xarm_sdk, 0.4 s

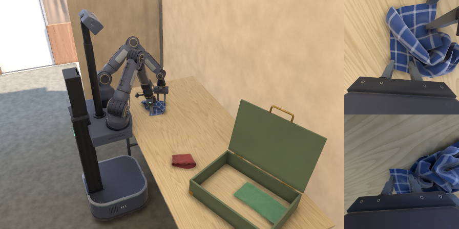R 368 36 29, 13 -5 -99, 33 94 0, 40. L 479 121 30, -6 -13 -99, -88 48 -1, 40. Base. Camera -261 -1793 1387, 32 74 -59, 92 -40 0
right.set_servo_cartesian([368.2, 35.9, 28.9, -179.8, 7.9, 160.6])
right.set_gripper_position(306)
left.set_servo_cartesian([479.4, 120.8, 29.5, -179.6, -8.1, -118.6])
left.set_gripper_position(309)
base.move(0.0, 0.0, 0.0)

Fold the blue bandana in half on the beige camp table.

right.set_servo_cartesian([368.4, 35.6, 11.2, -180.0, 8.6, 160.6])
right.set_gripper_position(155)
left.set_servo_cartesian([477.7, 121.4, 11.2, -179.9, -8.8, -118.5])
left.set_gripper_position(231)
base.move(0.1, 0.1, 0.0)
